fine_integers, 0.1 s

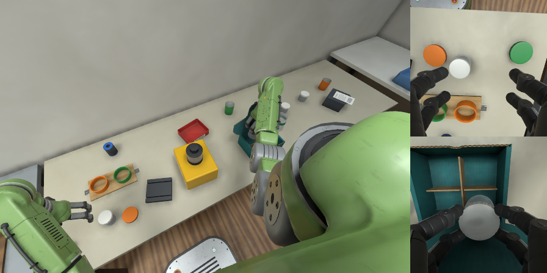R 470 -537 153, 0 0 -100, 1 100 0, 38, tips 19 -26 147, 18 28 146, -18 28 146, -18 -26 146. L 421 299 188, 0 0 -100, 0 100 0, 79, tips 18 47 147, 18 -48 147, -18 -48 147, -18 48 147. Base. Camera 96 -36 855, 52 -28 -81, -48 -88 0
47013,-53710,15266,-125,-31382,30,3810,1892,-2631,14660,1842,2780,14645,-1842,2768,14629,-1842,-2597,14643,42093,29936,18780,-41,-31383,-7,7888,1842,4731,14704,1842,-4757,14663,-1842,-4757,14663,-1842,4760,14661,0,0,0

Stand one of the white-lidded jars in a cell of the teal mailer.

47296,-53796,14054,-126,-31379,33,2336,1858,-1445,14352,1842,996,14178,-1842,1094,14172,-1842,-982,14176,42096,29932,18779,-40,-31386,4,7918,1842,4752,14703,1842,-4792,14662,-1842,-4792,14662,-1842,4794,14661,-9,-16,0
